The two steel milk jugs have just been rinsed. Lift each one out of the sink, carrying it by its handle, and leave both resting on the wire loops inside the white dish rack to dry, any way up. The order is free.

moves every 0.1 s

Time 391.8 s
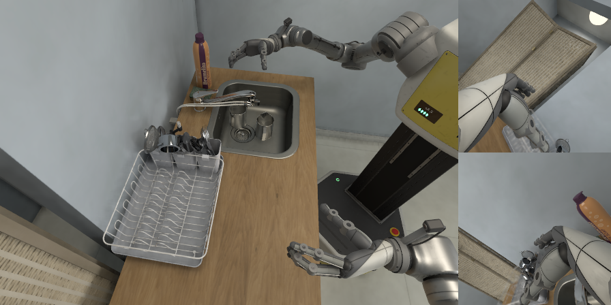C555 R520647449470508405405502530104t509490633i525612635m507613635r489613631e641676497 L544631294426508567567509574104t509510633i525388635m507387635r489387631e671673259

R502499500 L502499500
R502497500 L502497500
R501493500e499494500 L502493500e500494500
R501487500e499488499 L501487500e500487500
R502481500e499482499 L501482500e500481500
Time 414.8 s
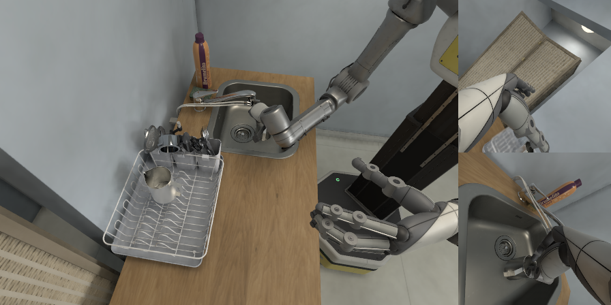C555 R535704426528592528445491583005t516535634i517566636m507547580r489544572e612660434 L544585294426508567567509574104t509510633i525388635m507387635r489387631e671628259

R501514509
hold
hold
hold
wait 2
R500500500
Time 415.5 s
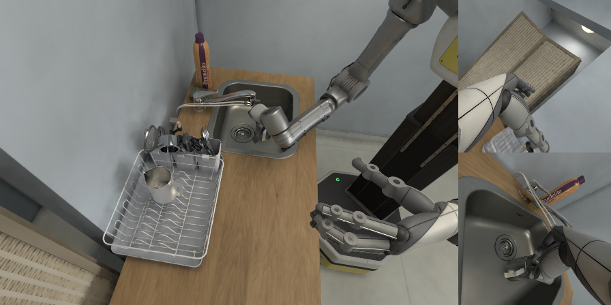C555 R535707428528592528445491583005t516535634i517566636m507547580r489544572e613661435 L544586293426508567567509574104t509510633i525388635m507387635r489387631e671628259

hold
hold
hold
R501510503t500497500i500503500
R502522505
R503531507
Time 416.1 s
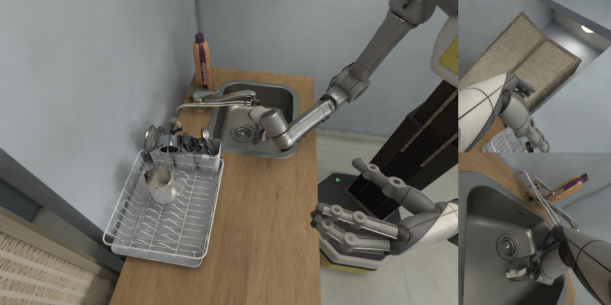C555 R535712429528592528445491583008t516533634i517568635m507547580r489544572e613661435 L544586293426508567567509574104t509510633i525388635m507387635r489387631e671628259

R503533508500501501500
R507530508
R510525507
R511520506
R510516505e504500505
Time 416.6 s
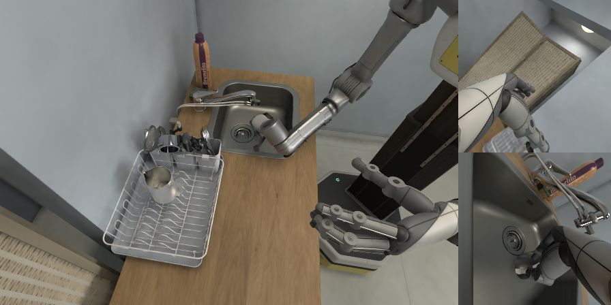C555 R538726432528592528446490584009t516532634i517568635m507547580r489544572e615661435 L544586293426508567567509574104t509510633i525388635m507387635r489387631e671628259

R509513504
R508510504
R505506502
hold
hold
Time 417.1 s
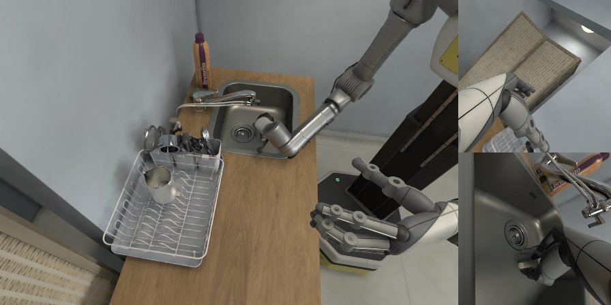C555 R542732434527592528446490584009t516532634i517568635m507547580r489544572e617661436 L544586293426508567567509574104t509510633i525388635m507387635r489387631e671628259

hold
Rt501504500i500496500
Rt501505500i500495500
Rt501505500i500495500
Rt501504500i501495500
Rt501504500i501495500
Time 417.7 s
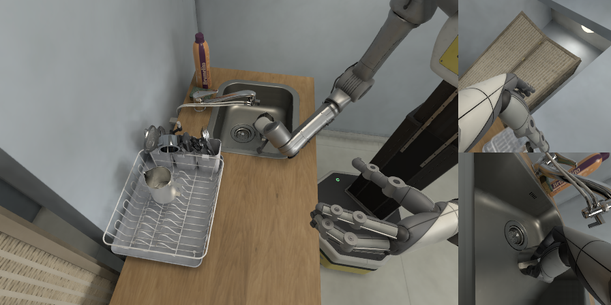C555 R542732434527592528446490584001t516538634i517563636m507547580r489544572e617661436 L544586293426508567567509574104t509510633i525388635m507387635r489387631e671628259

Rt501504500i501494500
Rt501504500i500499500
Rt500506498i501492497r500500499
Rt501517493i503480491m500500497r500500497
Rt503527487i506470485
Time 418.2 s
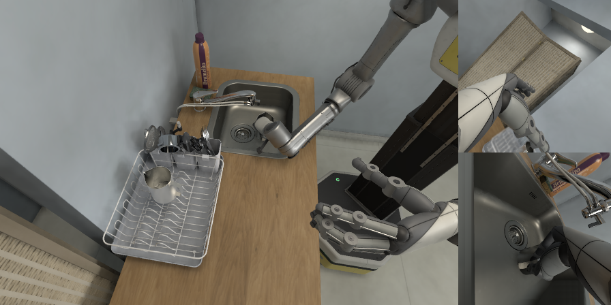C555 R542732434527592528446490584000t517541634i517559635m507547579r489544570e617661436 L544586293426508567567509574104t509510633i525388635m507387635r489387631e671628259

R501495499t503527488i506473486m500500496r500500497
R503489497t503528487i506470484m500500497r500500497
R505482494t503527487i506472485m500500497r500500497
R508478490t501520491i504479490m500500497r500500497
R511474484t500512495i502488495m500500497r500501497
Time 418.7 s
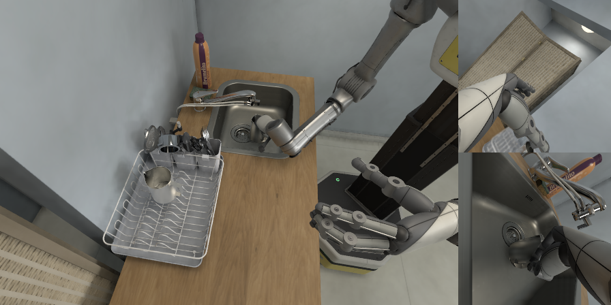C555 R543726431527592528446491584000t517544633i518556635m507547574r489544565e620661436 L544586294426508567567509574104t509510633i525388635m507387635r489387631e671628259

R514472478t500513495i502486494m500500497r500501497
R515469473t501517493i503482492m500500497r500501497
R516468471501499500500t501520492i504479490m500500497r500501497
R514466471501498500500t502523490i505476488m500501497r500501498
R511463472502496501500t502526488i504473485r500501499
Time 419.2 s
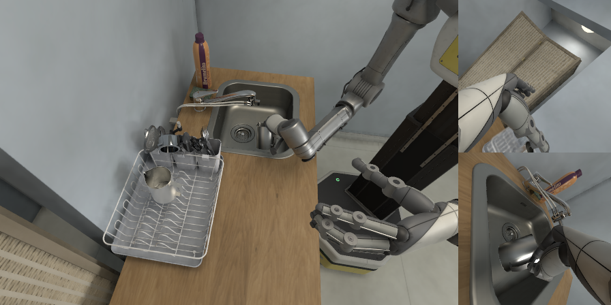C555 R550710417526592529444490583000t517544633i518557635m507548569r489546561e625662430 L544586293426508567567509574104t509510633i525388635m507387635r489387631e671628259

R507460473503495502500t502527487i505472484e504500479
R504457475503493502500t503527487i506472485e508499471
R502455476503491502500t502527487e508499469
R501456477504491502500t502526487e505498472
R500461480504492502500t502526488e502498477
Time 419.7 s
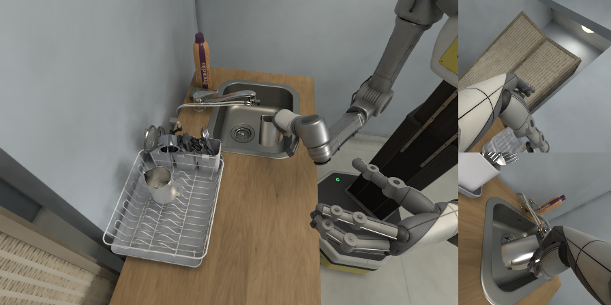C555 R552687404519591536434484574000t518544633i518557635m507548568r489546560e628662417 L544586293426508567567509574104t509510633i525388635m507387635r489387631e671628259

R500469484503493502500t502526488e500497482
R500480491502495502500t502526488e500499489
R500490497t502526488
Rt502526488
R501500501t502526488
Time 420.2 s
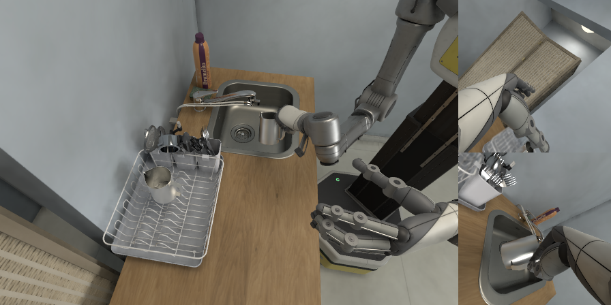C555 R551678399514591540429481568000t518544633i518557635m507548568r489546560e629661412 L544586293426508567567509574104t509510633i525388635m507387635r489387631e671628259

Rt502526488
R498495495501498501500t502526488
R494487484502494502500t502526488
R489480472503490504500t502526488
R485475464504487505500t502526488e475497489
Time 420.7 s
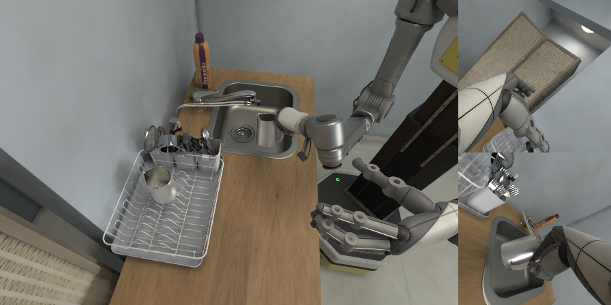C555 R548674393509590543425478562000t518544633i518557635m507548568r489546560e626661409 L544585293426508567567509574104t509510633i525388635m507387635r489387631e671628259

R482472460505485505500t502526488e469496490
R481472459505484505500t502526488e466495489
R479474459505484505500t502526488e464493489
R476477458505483506500t502526488e465492488
R473480459504483506500t502526488e469490486
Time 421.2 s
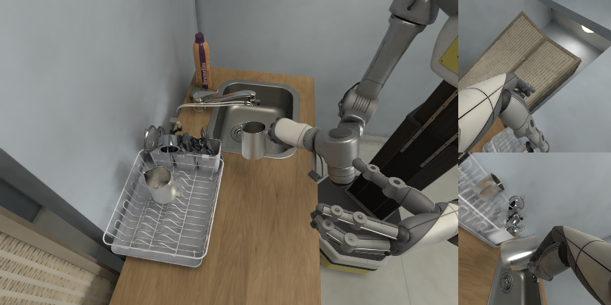C555 R537662374490586551414467539000t518544633i518557635m507548568r489546560e608658404 L544586293426508567567509574104t509510633i525388635m507387635r489387631e671628259

R471484460504484505500t502526488e472490485
R469485460504484505500t502526488e473489486
R468487460504483506500t502526488e473488487
R467489460504483506500t502526488e469486491
R466491462504484506500t502526488e467485492
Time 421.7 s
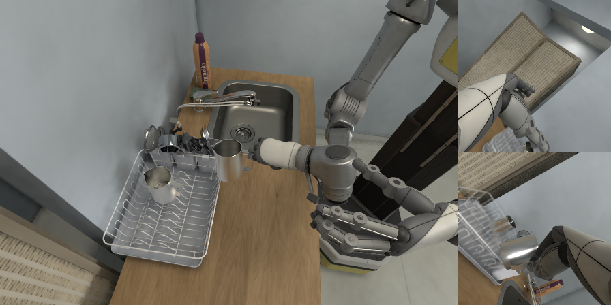C555 R518654350465578552410456506000t518544633i518557635m507548568r489546560e593651397 L544586293426508567567509574104t509510633i525388635m507387635r489387631e671628259

R465492463503484505500t502526488e470485492
R464493464503483505500t502526488
R462495465503483505500t502526488
R460497467503483506500t502526488
R458499471503483506500t502526488
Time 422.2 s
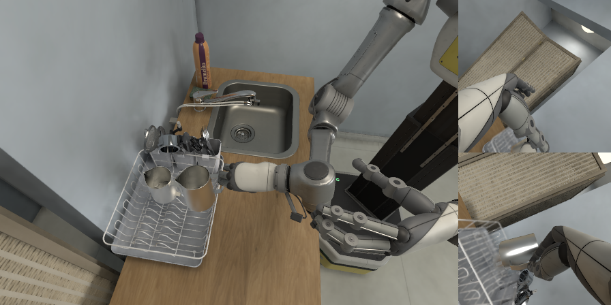C555 R497651331445570546417449477000t518544633i518557635m507548568r489546560e579643393 L544586293426508567567509574104t509510633i525388635m507387635r489387631e671628259

R455503476503484505500t502526488
R453509485503485505500t502526488
R453516497502486504500t502526488
R456522506502489503500t502526488
R462526509501491503500t502526488
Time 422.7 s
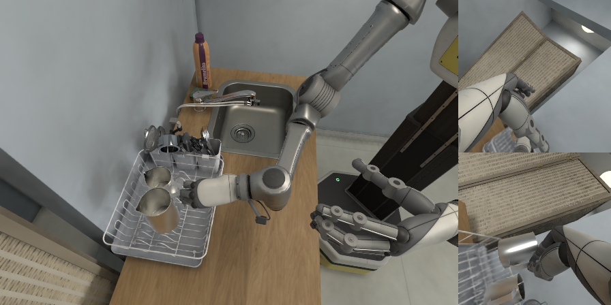C555 R472657324431562536428447455000t518544633i518556635m507548568r489546560e567636395 L544586293426508567567509574104t509510633i525388635m507387635r489387631e671628259

R471529509500494502500t502526488
R480530509t502526488
R487527507499498500500t502526488
R492522505t501526488
R495514504t501526488
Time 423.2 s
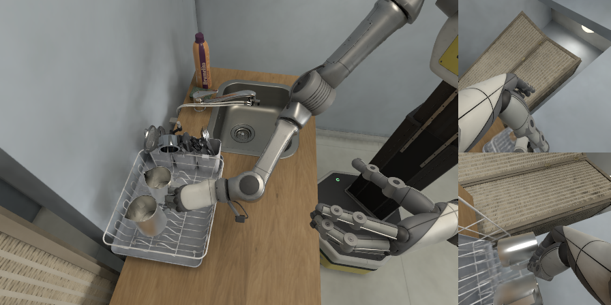C555 R460672327428561533432446450000t518544633i518556635m507548568r489546560e564632394 L544586293426508567567509574104t509510633i525388635m507387635r489387631e671628259

Rt501526488
Rt501526488
Rt501526488
Rt501526488
Rt501526488
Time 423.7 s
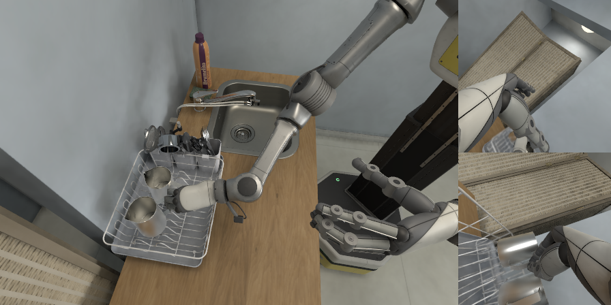C555 R460674328428561532432446450000t518544633i518556635m507548568r489546560e564632393 L544586293426508567567509574104t509510633i525388635m507387635r489387631e671628259

R502498501499500501500t501526488
Rt501526488
R503498502t501526488
Rt501526488
Rt501526488
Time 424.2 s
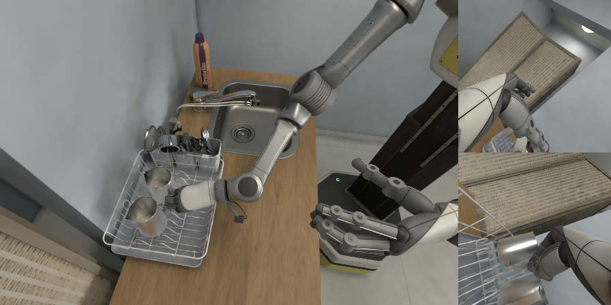C555 R460674328428561532432446451000t518544633i518556635m507548568r489546560e564632393 L544586293426508567567509574104t509510633i525388635m507387635r489387631e671628259

Rt501526488
R501498501t501526488
R501500501501499502500t501526488
R502503501502499504500t501526488
R502504501503498504500t501526488
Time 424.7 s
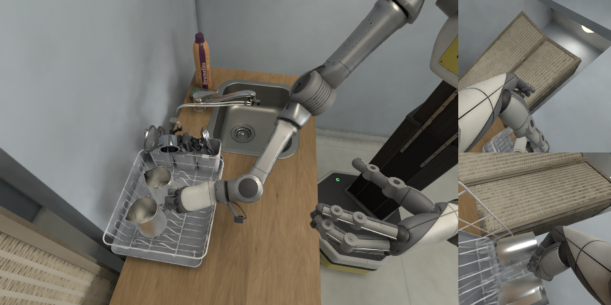C555 R460674328427560532433445449000t518544633i518556635m507548568r489546560e564632393 L544586293426508567567509574104t509510633i525388635m507387635r489387631e671628259

R502504501503498504500t501526487
R501505501503498504500t501526487
R502506501502499503500t501526488
R502505501501499502500t501526488
R502504501t501526488
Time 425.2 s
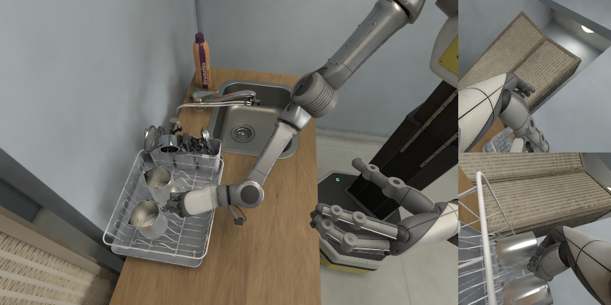C555 R460678328422553533438444445000t518544633i518556635m507548568r489546560e564631390 L544586293426508567567509574104t509510633i525388635m507387635r489387631e671628259

Rt501526488
Rt501526488
R502498502t501526488
Rt501526488
Rt501526488
Rt501526488
Rt501526488i506472484
R502498502t501526488
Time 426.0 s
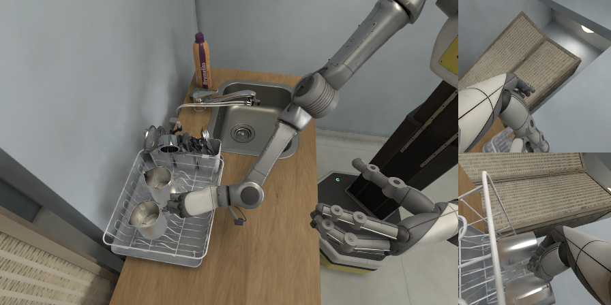C555 R460679328422553533438444444000t518544633i518556635m507548568r489546560e564630389 L544586293426508567567509574104t509510633i525388635m507387635r489387631e671628259

Rt501526488
Rt501526488
Rt501526488
Rt501526488
R502498502500500500500t500514495i503485494
Rt500499500i500499500
Ri499500500
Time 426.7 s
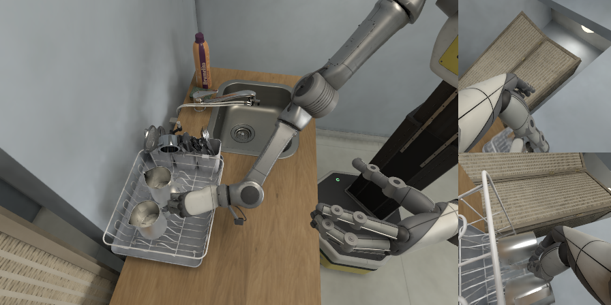C555 R460679328422553533438445444000t517542633i519558636m507548568r489546560e564631390 L544585293426508567567509574104t509510633i525388635m507387635r489387631e671628259

Rt500499500i499500499
Ri500500499
Rt500499500i500501500
Rt500496500i499504500
hold
Ri499504499
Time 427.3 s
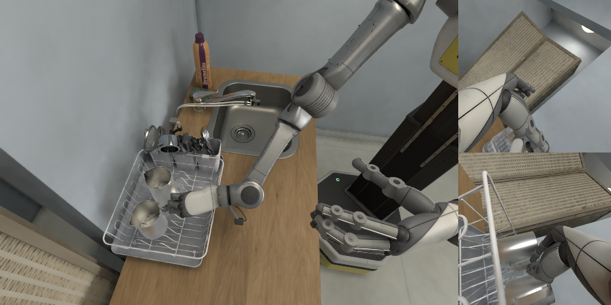C555 R460679328422553533438444444000t517538633i518561635m507548568r489546560e564631390 L544586293426508567567509574104t509510633i525388635m507387635r489387631e671628259

Rt500500499
R504499499t500501500
R508501494t500501500
R516498492t500499501i500501501m500500502r500499503
R524490496t500498501i500501501m500497505r500498506
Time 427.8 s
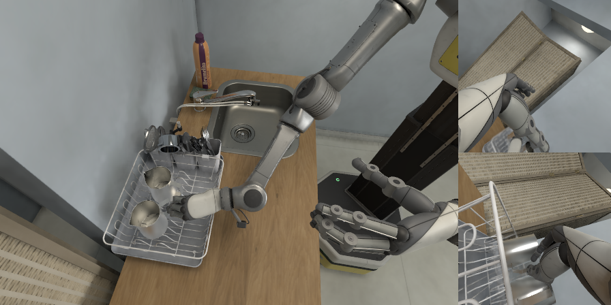C555 R462680326422553533438444444001t517538633i517564634m507548568r489546560e566631389 L544586293426508567567509574104t509510633i525388635m507387635r489387631e671628259

R528480504i500501501m500499507r500497507
R529470513t500498501m500500504r500499506
R529463518i500501500m500500502r500500505
R528461519m499500502r500500503
R525464517i499501500
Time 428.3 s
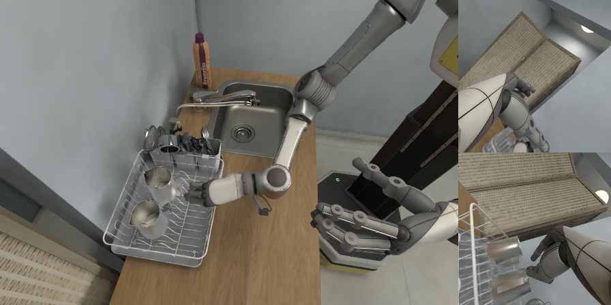C555 R478665331422554532438445444005t516535634i517566635m507546575r489544571e570642408 L544585294426508567567509573104t509510633i525388635m507387635r489387631e671628259

R520471513m500500502
R513480509m500500502
Rm500500502
Rm500500502
R501499501m500500502
